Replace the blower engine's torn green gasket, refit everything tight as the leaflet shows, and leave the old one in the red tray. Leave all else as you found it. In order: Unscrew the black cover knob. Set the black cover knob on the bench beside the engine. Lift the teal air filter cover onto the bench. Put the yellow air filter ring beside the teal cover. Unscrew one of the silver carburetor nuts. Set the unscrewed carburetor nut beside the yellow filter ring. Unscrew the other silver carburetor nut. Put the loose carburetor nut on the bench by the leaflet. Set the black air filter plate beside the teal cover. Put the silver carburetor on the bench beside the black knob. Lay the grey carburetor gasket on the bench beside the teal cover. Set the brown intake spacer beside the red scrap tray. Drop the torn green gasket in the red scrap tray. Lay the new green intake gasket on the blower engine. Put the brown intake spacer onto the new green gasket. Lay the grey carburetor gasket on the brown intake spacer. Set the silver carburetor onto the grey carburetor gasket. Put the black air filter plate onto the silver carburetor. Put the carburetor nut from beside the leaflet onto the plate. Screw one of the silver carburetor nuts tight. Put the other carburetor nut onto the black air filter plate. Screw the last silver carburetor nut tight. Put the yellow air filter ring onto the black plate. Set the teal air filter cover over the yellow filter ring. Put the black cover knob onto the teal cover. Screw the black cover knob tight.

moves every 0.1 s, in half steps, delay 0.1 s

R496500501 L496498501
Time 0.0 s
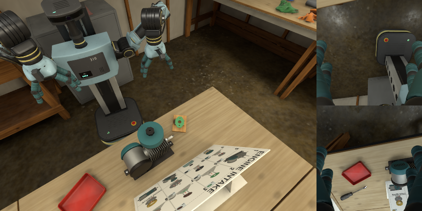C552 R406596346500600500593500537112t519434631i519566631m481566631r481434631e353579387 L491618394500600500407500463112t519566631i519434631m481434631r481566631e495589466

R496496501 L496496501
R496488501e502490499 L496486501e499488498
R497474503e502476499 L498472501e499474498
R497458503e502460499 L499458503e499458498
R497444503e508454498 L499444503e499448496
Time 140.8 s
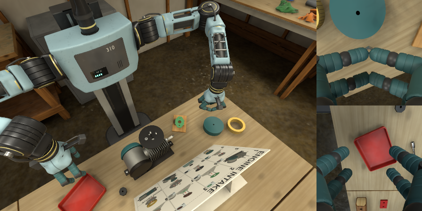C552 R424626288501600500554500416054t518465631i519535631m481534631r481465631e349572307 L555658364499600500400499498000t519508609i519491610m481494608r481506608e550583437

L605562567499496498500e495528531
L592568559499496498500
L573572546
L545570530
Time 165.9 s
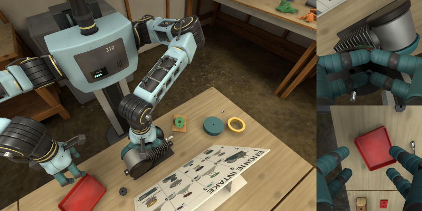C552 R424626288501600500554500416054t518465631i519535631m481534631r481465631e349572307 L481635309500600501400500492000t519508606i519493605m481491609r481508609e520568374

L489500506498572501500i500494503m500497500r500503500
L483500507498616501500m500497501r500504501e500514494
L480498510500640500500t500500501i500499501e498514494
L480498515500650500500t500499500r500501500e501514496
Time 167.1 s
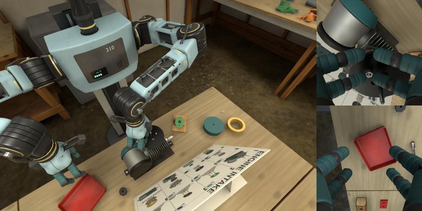C552 R424626288501600500554500416054t518465631i519535631m481534631r481465631e349572307 L476635316500600500534500594008t519512609i519488609m481488609r481511609e524574375

hold
hold
hold
Lt500495500i500505500m500505500r500495500
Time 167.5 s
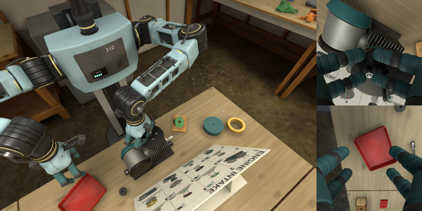C552 R423626288501600500554500416054t518465631i519535631m481534631r481465631e349572307 L476635317500600500549500587008t519512609i519488609m481488609r481511609e525575376

L501498504500498500500
Lt500495500m500505500
L501500502500490500500t500496500i500505500m500499500r500501500
L498500494500450500500t500498498i500502498m500504497r500497497
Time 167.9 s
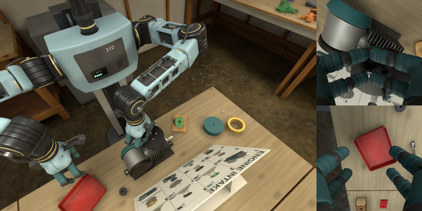C552 R423626288501600500554500416054t518465631i519535631m481534631r481465631e349572307 L476635317500600500549500587000t519507609i519492609m481491610r481508609e525574376

L498500488500404500500t500494494i500510492m500512491r500489491
L498500482500370500500t500495496i500508494m500510494r500491495e482488489
L502500480500354500500t500499499i500502499m500505498r500495498e480484490
L508500481500348500500t500500501i500501500m500504498r500496498e483484493
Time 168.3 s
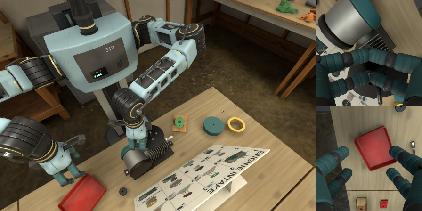C552 R423626288501600500554500416054t518465631i519535631m481534631r481465631e349572307 L476635314500600501499499600000t519505608i519494608m481492609r481508609e523574374

L513500481499348498500i500500499m500504498r500496498e486488494
L516500484499348498500i500500499e491488499
L520500490497348499500t500500499e494486500
L523500493497348499500i500501499e497484503
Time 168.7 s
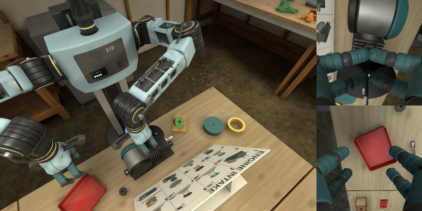C552 R423626288501600500554500416054t518465631i519535631m481534631r481465631e349572307 L477635311500600501424500565000t519506609i519493608m481492609r481508609e521571373

L525500498499356498500e499486504
L517500501500396500500t500499499e501492504
L509500503500442500500t500496498i500506497m500508495r500492495e498494501
Lt500493495i500511493m500512491r500488491
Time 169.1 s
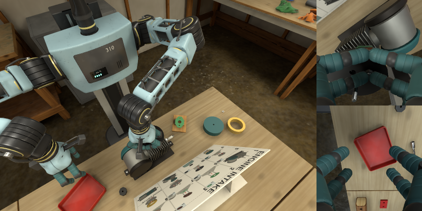C552 R424626288501600500554500416054t518465631i519535631m481534631r481465631e349572307 L481635309500600501400500497000t519507608i519493608m481492609r481508609e520569374

Lt500497498i500505497m500508495r500493495
Lt500501500i500500499m500504498r500497498
Li500499500
Lt500501500i500499500m500503498
Lt500503500i500497500m500501499r500500499
L497502505498526501500t500505501i500495501m500498500r500502500
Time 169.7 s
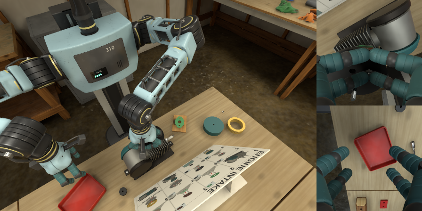C552 R424626288501600500554500416054t518465631i519535631m481534631r481465631e349572307 L481635309500600501400500492000t519507608i519493608m481492610r481508609e520568374

L489500506498572501500t500505501i500495501m500497500r500503500
L483500507498616501500m500496500r500504500
L480500510498640501500t500501500e500516494
L480500515500650500500m500499500r500501500e504514499
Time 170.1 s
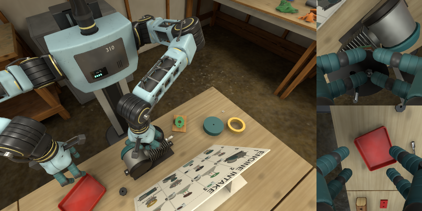C552 R424626288501600500554500416054t518465631i519535631m481534631r481465631e349572307 L480635310500600500403500523008t519512609i519488609m481489609r481511609e521570374

L483498518500652500500t500499500i500501500e504512499
L486498521500652500500i500501500e509516501
L491500524501652502500e512514505
L496500527501652502500
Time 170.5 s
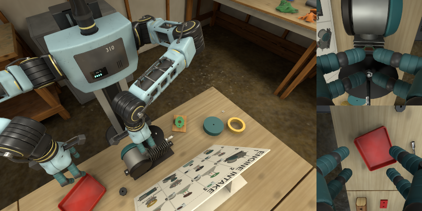C552 R423626288501600500554500416054t518465631i519535631m481534631r481465631e349572307 L476635312501600500453500588007t519512609i519488609m481488609r481512609e521572374

L502500527501652502500
L505498523500626500500
L505498515500580500500
L502498508500538500500
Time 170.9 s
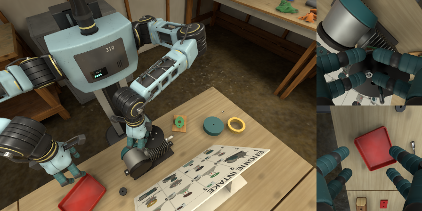C552 R424626288501600500554500416054t518465631i519535631m481534631r481465631e349572307 L476635316500600500534500594007t519511609i519489609m481488609r481512609e525574375

hold
hold
hold
Lt500495500i500505500m500505500r500495500
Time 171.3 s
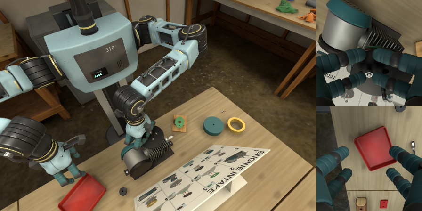C552 R423626288501600500554500416054t518465631i519535631m481534631r481465631e349572307 L476635316500600500549500587007t519511609i519489609m481488609r481512609e525575376

L501500504500498500500
Lt500495500i500505500m500505500r500495500
L499500503500490500500t500500499i500500499m500501499r500499499
L499500496500450500500t500497498i500504497m500505497r500495497e489492493
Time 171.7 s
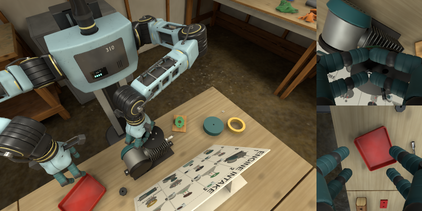C552 R423626288501600500554500416054t518465631i519535631m481534631r481465631e349572307 L476635317500600500549500587000t519507609i519493609m481491610r481508610e525575376

L496502489500404500500t500497497i500505496m500506496r500494496
L498500482500370500500t500496498i500506497m500507496r500494496
L502500479500354500500t500499500i500501499m500503498r500497498e480484490
L506500479498348501500
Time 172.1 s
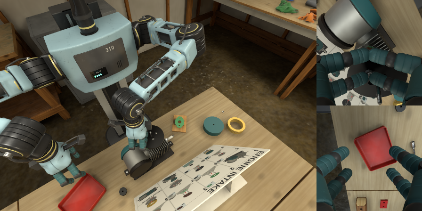C552 R423626288501600500554500416054t518465631i519535631m481534631r481465631e349572307 L476635314500600501500499600000t519506608i519494608m481491609r481508609e523574375

L511500482498348501500i500501499
L516500484499348498500
L519500488499348498500e492484501
L523500493499348498500e495482504
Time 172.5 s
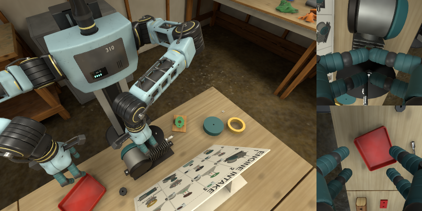C552 R424626288500600500554500416054t518465631i519535631m481534631r481465631e349572307 L477635311500600501424499565000t519506609i519493608m481491609r481508609e521572373

L524500497497356499500e500482506
L517500501498396501500e502488506
L511500503498442501500t500500499
hold
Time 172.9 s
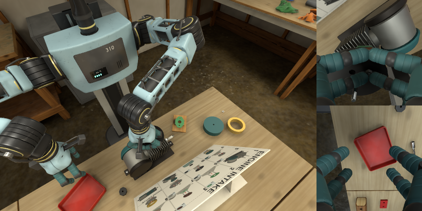C552 R424626288501600500554500416054t518465631i519535631m481534631r481465631e349572307 L481635309500600500400500497000t519506609i519493608m481491609r481508609e520569374

hold
Lt500499499
hold
Lt500499500m500503499r500498499
Lt500502500i500499500m500501499r500500499
L495500504500526500500t500504501i500496501m500498500r500502500
L489500506500572500500t500505501i500495501m500497500r500503500
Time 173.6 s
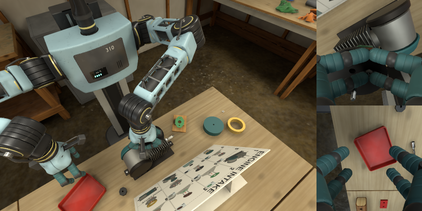C552 R423626288501600500554500416054t518465631i519535631m481534631r481465631e349572307 L481635309500600500400500492000t519507608i519493608m481492609r481508609e521568374

L482500508500616500500m500496501r500503501
L480500510498640501500i500498500e500516494
L480500515498650501500m500499500r500501500e503514497
L483498518498652501500e506512500
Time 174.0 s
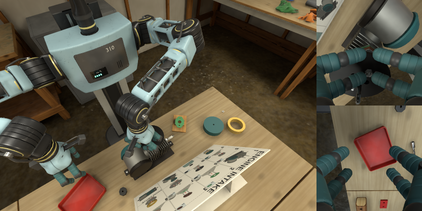C552 R424626288501600500554500416054t518465631i519535631m481534631r481465631e349572307 L479635310500600500409500542007t519512609i519489609m481488609r481511609e521571374

L486498523500652500500e509516501
L491500526500652500500e511516503
L496500527501652502500e514516506
L502498525501652502500e518516509
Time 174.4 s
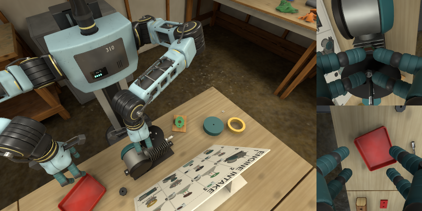C552 R424626288501600500554500416054t518465631i519535631m481534631r481465631e349572307 L476635313500600500473500596007t519512610i519489609m481488609r481511609e522572374

L505498522501626502500e515514508
L503500516500582500500
hold
hold
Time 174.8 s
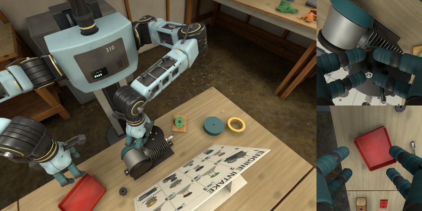C552 R424626288501600500554500416054t518465631i519535631m481534631r481465631e349572307 L476635316500600500544500590007t519512610i519488609m481488609r481511609e525574376

hold
hold
Lt500495500i500505500m500505500r500495500
L503498501502490499500
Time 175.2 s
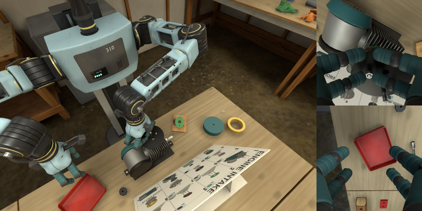C552 R423626288501600500554500416054t518465631i519535631m481534631r481465631e349572307 L476635317500600500549500587007t519512610i519489609m481488609r481511609e525575376

L501498496502450499500t500495500i500505500m500505500r500495500
L498500488500404500500t500499500i500501500m500501500r500499500
L498502482500370500500t500497498i500504497m500505497r500495497e482488489
L502502479499354498500t500497497i500505496m500506496r500495496
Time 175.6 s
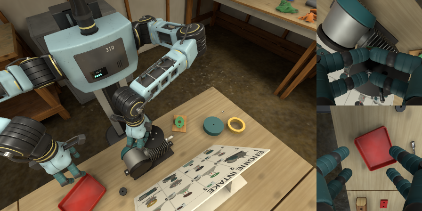C552 R423626288501600500554500416054t518465631i519535631m481534631r481465631e349572307 L476635315500600501520499598000t519507610i519493609m481491609r481508609e524574375

L508500479499348498500t500496497i500506496m500507496r500493496
L513500481499346498500t500499499i500502499m500504498r500497498
L518500484497346499500e491486499
L522500489498346501500e494484500
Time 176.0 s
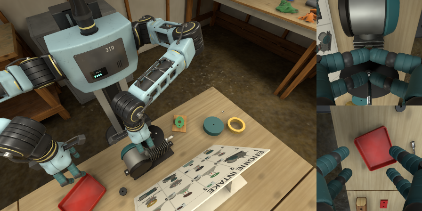C552 R423626288501600500554500416054t518465631i519535631m481534631r481465631e349572307 L477635311500600501440499580000t519506609i519494608m481491609r481508609e521572373

L523500493497346499500i500501499e497482505
L525500498500354500500e499484504
L517500501499396498500t500499499
L509500503500442500500i500501499
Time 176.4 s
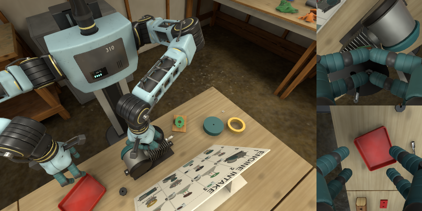C552 R424626288501600500554500416054t518465631i519535631m481534631r481465631e349572307 L480635309500600501400500508000t519506609i519494608m481492609r481508609e520569374

Lm500503498
hold
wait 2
Lt500500499i500501499
L499500504497508499500t500502500i500498500m500500499r500500499
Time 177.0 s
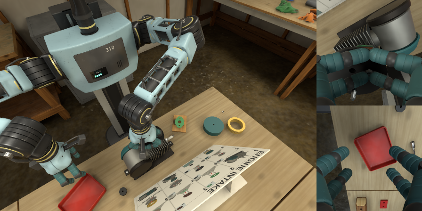C552 R424626288501600500554500416054t518465631i519535631m481534631r481465631e349572307 L481635309500600501400500492000t519507608i519493608m481492609r481508609e520568374

L493500504498548501500t500505501i500495501m500498500r500502500
L485500507498594501500i500495501m500497500r500503500
L482500508500632500500m500497500r500503500e501518496
L479500513500646500500m500498500e501516496
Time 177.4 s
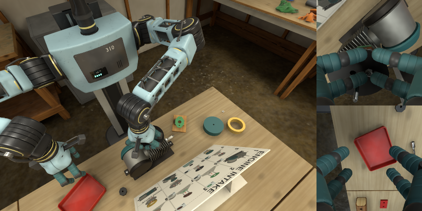C552 R424626288501600500554500416054t518465631i519535631m481534631r481465631e349572307 L479635310500600500403500523006t519511609i519489609m481490609r481510609e521569374

L482500516500652500500r500501500e504514499
L483498520501652502500e506514500
L491500524501652502500e512514505
L493498525501652502500e514516506
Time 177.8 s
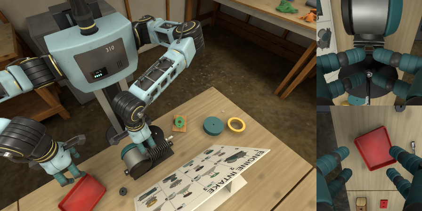C552 R423626288501600500554500416054t518465631i519535631m481534631r481465631e349572307 L476635312500600500453500588007t519512609i519488609m481488609r481511609e521572374

L500500525501652502500e518516509
L503498524501644502500e518516509
L504500520501604502500
L502498512500558500500
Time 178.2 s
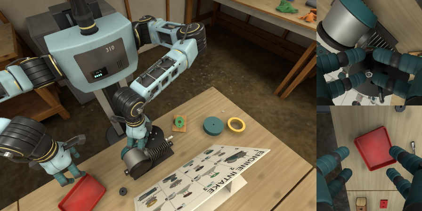C552 R424626288501600500554500416054t518465631i519535631m481534631r481465631e349572307 L476635316500600500534500594007t519512609i519488609m481488609r481511609e524574375

L502498506500522500500
hold
hold
hold
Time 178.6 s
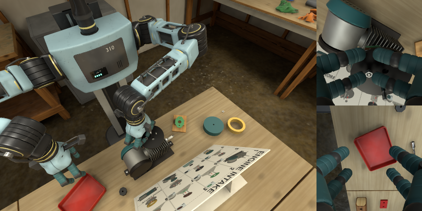C552 R423626288501600500554500416054t518465631i519535631m481534631r481465631e349572307 L476635317500600500549500587007t519512609i519488609m481488609r481511609e525575376

Lt500495500i500505500m500505500r500495500
L499500503500492500500
L497500497500452500500t500495500i500505500m500505500r500495500
L496500489500404500500m500501500r500499500
L498502482499368498500t500496496i500506495m500507495r500494495e482488489
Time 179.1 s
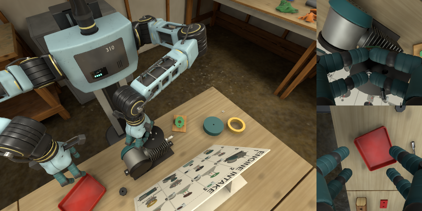C552 R424626288501600500554500416054t518465631i519535631m481534631r481465631e349572307 L476634316500600500538500593000t519507610i519492609m481491610r481508610e525575375

L502502479499352498500t500491491i500514487m500515487r500485487e480484490
L506502479499348498500t500494493i500511490m500512490r500488490e481482492
L511500482498348501500t500498498i500505496m500508494r500492494e486486494
L516500484498348501500t500502501i500499500m500503498r500497498e491488497
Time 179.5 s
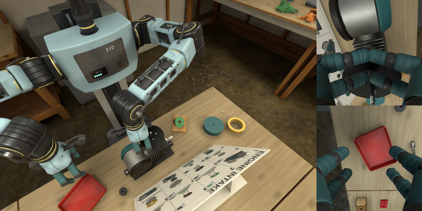C552 R423626288501600500554500416054t518465631i519535631m481534631r481465631e349572307 L476635312500600501459499591000t519505607i519495607m481491609r481508609e522572374

L519500488497346499500t500502501i500498500m500502498r500498498e494488500
L523500493497346499500i500498500e496486501
L524500497499354498500e499486504
L517500501500396500500t500494495i500509492m500512491r500489491e502490506
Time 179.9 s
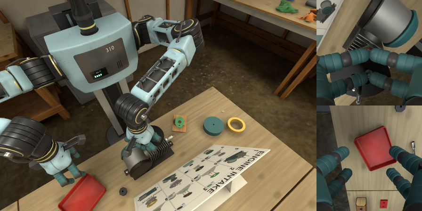C552 R424626288501600500554500416054t518465631i519535631m481534631r481465631e349572307 L479635310500600501404500527000t519507608i519492608m481491609r481508609e520570374

L509500503500442500500t500488489i500517483m500519482r500481482
Lt500486486i500520478m500523475r500478475
L501500504t500490491i500515485m500521479r500480479
Lt500494494i500511490m500518484r500483484
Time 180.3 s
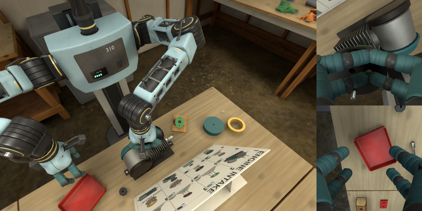C552 R424626288500600500554500416054t518465631i519535631m481534631r481465631e349572307 L481635309500600501400500492000t519505605i519496605m481491608r481508609e520569374

Lt500497497i500506494m500514488r500486488
Lt500498497i500504495m500513489r500487489
Lt500503500i500498499m500507494r500493494
L497500503498526501500t500508503i500491503m500500499r500501499
L489500506498572501500t500510504i500489505m500497501r500504501
L482500508498616501500t500507503i500492504e501514496
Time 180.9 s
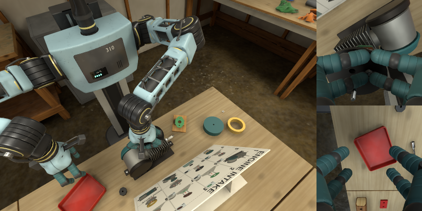C552 R424626288501600500554500416054t518465631i519535631m481534631r481465631e349572307 L481635310500600501400500499003t519511607i519491606m481491608r481508608e520569374

L478500511498642501500t500502501m500497501e501514496
L480500515500650500500i500500501e501514496
L483498518500652500500t500498500e506516498
L488498521501652502500i500502500e511518503
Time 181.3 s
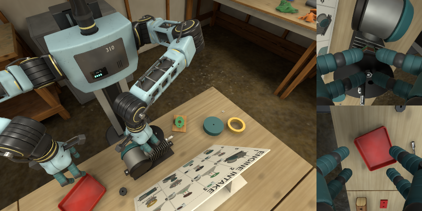C552 R423626288501600500554500416054t518465631i519535631m481534631r481465631e349572307 L477635311500600500428500569013t519515609i519485609m481488609r481512609e521571374

L493498525501652502500t500498500e514516506
L498500526501652502500i500501500e514516506
L502500527500652500500e518516509
L503500522500626500500i500501501e515514508
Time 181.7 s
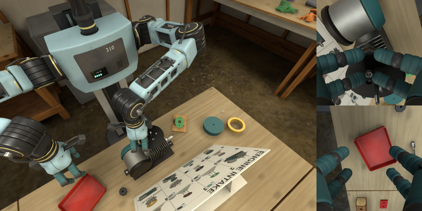C552 R424626288501600500554500416054t518465631i519535631m481534631r481465631e349572307 L476635315500600500505500600010t519513609i519487609m481488609r481512609e523573374

L503500516500580500500
L501498508500538500500t500499500i500501500
hold
hold
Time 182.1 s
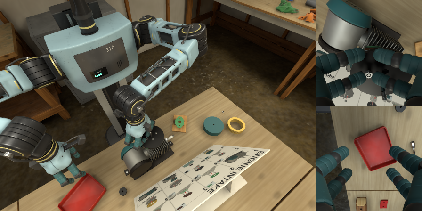C552 R424626288501600500554500416054t518465631i519535631m481534631r481465631e349572307 L476635317500600500549500587008t519512609i519488609m481488609r481512609e525575376

hold
Lt500495501i500505500m500505500r500495500
L503500501501492502500
L501500496501458502500t500495500i500505500m500505500r500495500
L499500490500420500500t500496500i500505500m500499500r500500499
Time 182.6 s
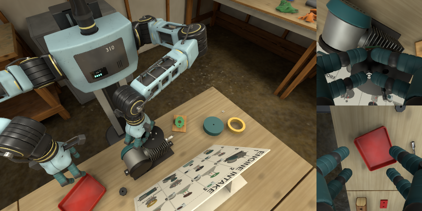C552 R424626288501600500554500416054t518465631i519535631m481534631r481465631e349572307 L476635317500600500549500587001t519508609i519491609m481491609r481509610e525575376

L498502486500390500500t500498498i500504497m500504497r500496497e484490490
L501502483500378500500t500498497m500505496r500495496e482486491
L503500482500374500500t500498499i500502498m500504499r500496499
L507500483500372500500t500498499m500504499
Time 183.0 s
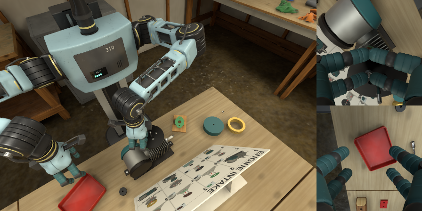C552 R423626288501600500554500416054t518465631i519535631m481534631r481465631e349572307 L476635314500600500500500600000t519506609i519494609m481491609r481508609e523573374

L510500484500372500500
L513500488499372498500r500496498e491488497
L515502489499372498500e494488500
L518502492499372498500t500499499i500501499e494484502
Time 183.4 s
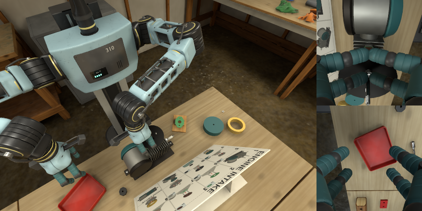C552 R424626288501600500554500416054t518465631i519535631m481534631r481465631e349572307 L477634311500600501434499575000t519506609i519493609m481491609r481508610e521572373

L520502496498372501500e499486504
L521500500497378499500
L515500501499412498500
hold
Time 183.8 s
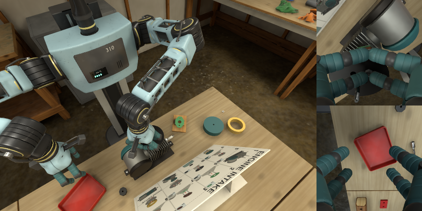C552 R424626288501600500554500416054t518465631i519535631m481534631r481465631e349572307 L480634310500600501401500513000t519506609i519493609m481491609r481508609e520569374

L505502503500482500500
hold
hold
hold
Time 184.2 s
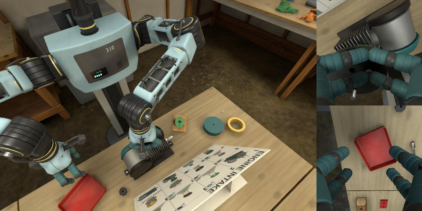C552 R423626288501600500554500416054t518465631i519535631m481534631r481465631e349572307 L481634309500600501400500492000t519506609i519493609m481491609r481508609e520569374

Lt500500499i500501499r500497498
L499502504498510501500t500503500i500498500m500501499r500500499
L493502504498550501500t500505500i500496500m500498499r500502499
L485500507498596501500t500505501i500495501m500497500r500503500e498512492
L480500509498632501500r500504500e498514492
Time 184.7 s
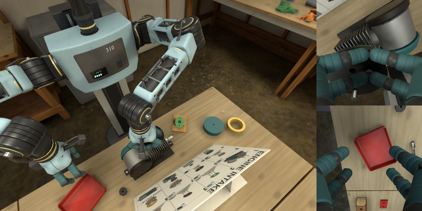C552 R424626288501600500554500416054t518465631i519535631m481534631r481465631e349572307 L481635310500600501400500499001t519509609i519491609m481491609r481508609e521569374

L479498513498646501500t500501500i500499500e500514494
L482498516498650501500r500501500e506516498
L486498521500652500500e509516501
L491500524501652502500e511516503
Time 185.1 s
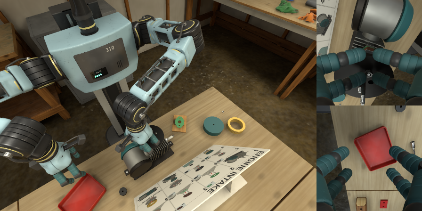C552 R423626288501600500554500416054t518465631i519535631m481534631r481465631e349572307 L477634311500600500427500569007t519511609i519488609m481489609r481512609e521571374

L493500525501652502500e514516506
L498500526501652502500e518516509
L503498524500644500500e518518509
L504500520500606500500e513512506
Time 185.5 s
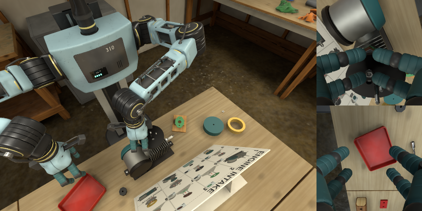C552 R424626288501600500554500416054t518465631i519535631m481534631r481465631e349572307 L476635314500600500505500600006t519511609i519489609m481489609r481512609e523573375

hold
hold
hold
hold
